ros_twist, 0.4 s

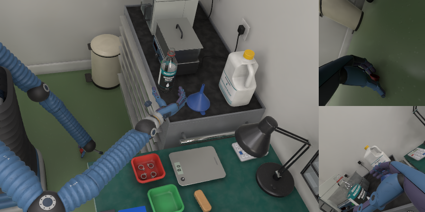R 876 -224 974, 23 97 0, 97 -23 0, 100, tips 15 -16 141, 23 99 143, 6 99 142, -10 100 137. L 530 171 19, -31 3 -95, -20 -98 3, 56, tips 15 -6 144, 23 -78 142, 6 -78 142, -10 -78 138. Camera 411 -1233 2100, 27 61 -74, 95 -28 12

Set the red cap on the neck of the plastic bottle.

right_twist: {linear: {x: 0.000, y: 0.000, z: 0.000}, angular: {x: 0.00, y: 0.00, z: 0.00}}
right_gripper: {position: 0.100}
right_thumb: {thumb_x: 0.000, thumb_y: 0.000, thumb_z: 0.000}
right_index: {index_x: 0.000, index_y: 0.000, index_z: 0.000}
right_middle: {middle_x: 0.000, middle_y: 0.000, middle_z: 0.000}
right_ring: {ring_x: 0.000, ring_y: 0.000, ring_z: 0.000}
left_twist: {linear: {x: 0.000, y: 0.000, z: 0.008}, angular: {x: 0.00, y: 0.00, z: 0.00}}
left_gripper: {position: 0.057}
left_thumb: {thumb_x: 0.000, thumb_y: 0.000, thumb_z: 0.000}
left_index: {index_x: 0.000, index_y: 0.000, index_z: 0.000}
left_middle: {middle_x: 0.000, middle_y: 0.000, middle_z: 0.000}
left_ring: {ring_x: 0.000, ring_y: 0.000, ring_z: 0.000}
